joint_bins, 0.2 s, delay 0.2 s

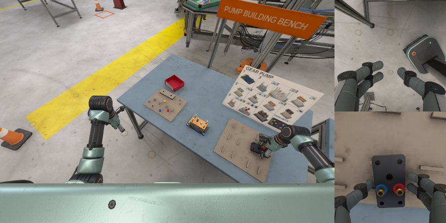R joints -11 52 77 55 -72 17, 351 -567 27, 0 1 -100, 89 -46 0, 62, tips 0 -40 145, 12 39 147, -12 39 147. L joints 7 9 105 9 -112 53, 445 278 122, 0 0 -100, -63 -77 0, 25, tips 0 22 145, 12 -21 147, -12 -20 147. Torso joints 886. Base. Head 0 56. Camera 124 -2 777, 55 0 -83, 0 -100 0

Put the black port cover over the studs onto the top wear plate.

128 128 128 128 128 128 111 128 132 128 128 125 128 128 125 128 128 128 128 128 128 128 51 128 128 128 128 128 128 128 128 128 128 128 128 128 128 128
